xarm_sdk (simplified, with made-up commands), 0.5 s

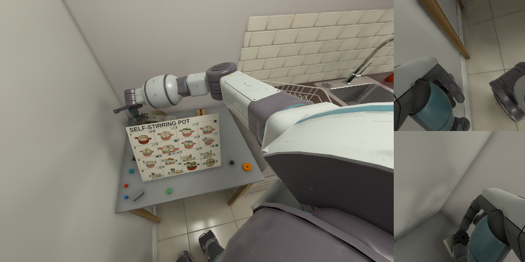R 860 -100 888, 4 1 -100, 100 -8 4, 14, tips 24 34 133, 27 81 135, 9 55 88. L 79 221 561, -45 -1 -89, -89 0 45, 30, tips 21 -33 153, 30 -83 154, 6 -83 155. Base. Head -36 51. Camera 104 -45 1532, 51 -37 -78, -59 -81 0
right.set_servo_cartesian([859.8, -99.8, 887.9, 177.6, -0.6, 85.3])
right.set_gripper_position(101)
right.move_thumb(24.0, 33.7, 132.7)
right.move_index(27.1, 81.4, 134.9)
right.move_middle(8.9, 55.0, 87.9)
left.set_servo_cartesian([79.3, 221.4, 561.3, 153.3, -0.3, -89.6])
left.set_gripper_position(211)
left.move_thumb(21.0, -33.1, 152.9)
left.move_index(29.6, -82.9, 154.4)
left.move_middle(6.0, -83.3, 154.9)
base.move(0.0, 0.0, 0.0)
head.move(-36.0, 51.0)

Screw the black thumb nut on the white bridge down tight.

right.set_servo_cartesian([859.9, -99.7, 887.9, 177.7, -0.6, 85.2])
right.set_gripper_position(20)
right.move_thumb(10.2, 41.6, 132.9)
right.move_index(40.8, 72.5, 135.2)
right.move_middle(8.9, 55.1, 87.2)
left.set_servo_cartesian([79.1, 221.4, 561.1, 153.3, -0.3, -89.6])
left.set_gripper_position(213)
left.move_thumb(21.0, -32.9, 153.0)
left.move_index(29.6, -83.6, 154.6)
left.move_middle(6.0, -83.1, 155.3)
base.move(0.0, -0.1, 0.0)
